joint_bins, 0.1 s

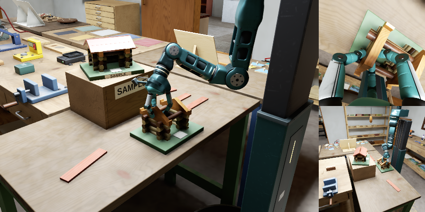R joints -41 -4 121 32 -87 136, 279 253 116, 1 5 -100, 3 -100 -5, 28, tips 0 -25 153, 19 11 151, -18 10 151. Torso joints 824. Base. Camera -440 992 648, 62 -65 -44, -72 -69 1

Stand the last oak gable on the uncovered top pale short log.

128 128 128 128 128 128 56 128 128 128 128 128 128 128 128 128 128 128 128 128
